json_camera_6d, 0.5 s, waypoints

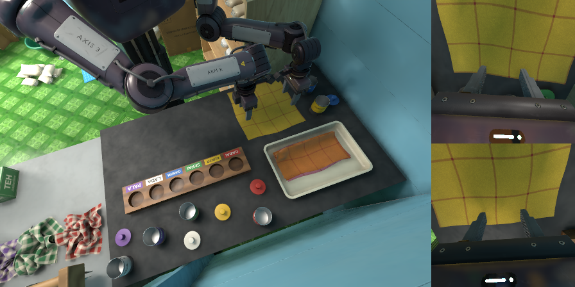R 118 -132 773, 11 45 89, 31 83 -46, 60. L 299 -193 781, 9 45 89, -32 -83 46, 59. Base. Camera 693, -8 -42 -91
{"right": {"position": [0.118, -0.132, 0.773], "rotation": [0.945, -0.323, 0.042, 0.305, 0.833, -0.461], "gripper": 0.060}, "left": {"position": [0.299, -0.193, 0.781], "rotation": [-0.944, 0.323, -0.067, -0.317, -0.832, 0.455], "gripper": 0.059}, "base": [0.000, 0.000, 0.000]}

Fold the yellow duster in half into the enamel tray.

{"right": {"position": [0.109, -0.140, 0.785], "rotation": [0.949, -0.310, 0.066, 0.307, 0.850, -0.428], "gripper": 0.060}, "left": {"position": [0.290, -0.201, 0.794], "rotation": [-0.947, 0.316, -0.062, -0.312, -0.851, 0.424], "gripper": 0.059}, "base": [0.000, 0.000, 0.000]}
